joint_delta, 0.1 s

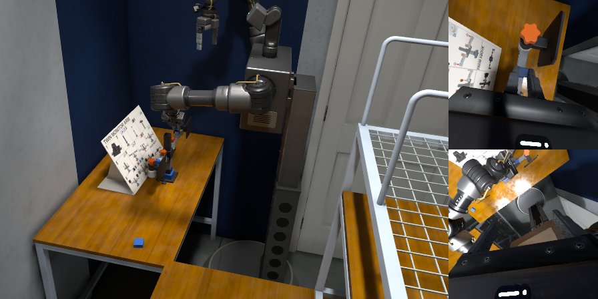R joints 159 15 -105 112 -62 63 -141, 330 -82 1481, 0 0 -100, -40 -92 0, 110. L joints 82 -1 -107 84 -43 -1 -101, 474 -136 1018, -4 -50 -87, -100 7 0, 17. Torso joints 914. Base. Camera 34 1718 2013, 9 -86 -50, -99 -14 7

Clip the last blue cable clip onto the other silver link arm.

R500500500500500500500500 L493500496495506495495483
